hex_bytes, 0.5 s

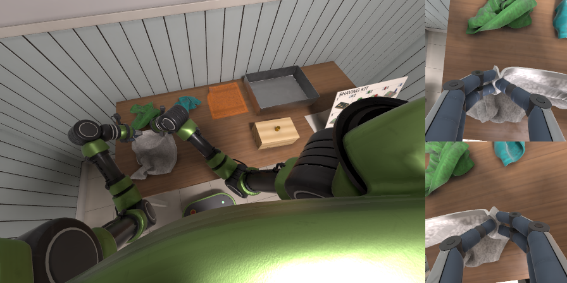R -224 657 373, -10 94 33, 99 7 11, 0, tips 0 -9 142, 12 8 145, -12 8 144. L -379 656 338, -10 94 34, 96 0 28, 0, tips 0 7 142, 12 -8 145, -12 -8 144. Base. Camera 835, 0 90 43, 100 0 0

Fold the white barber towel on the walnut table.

94383D4D586F9F4742FFF8008008008008008008008008008CA8784BD8039F0760FFF800800800800800800800800800800800800
